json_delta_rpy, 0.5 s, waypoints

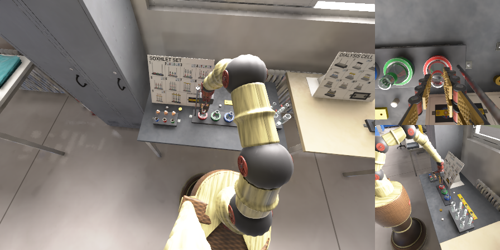R 578 253 829, 0 0 -100, -19 98 0, 23. Base. Camera 36 213 1736, 40 12 -91, 29 -96 0

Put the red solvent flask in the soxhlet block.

{"arm": {"position": {"x": -0.3, "y": -0.1, "z": -0.2}, "rotation": {"roll": 0.2, "pitch": 0.3, "yaw": -0.1}, "grip": 0.26}, "base": {"forward": 0.3, "left": -0.2, "turn_left": 0.0}}
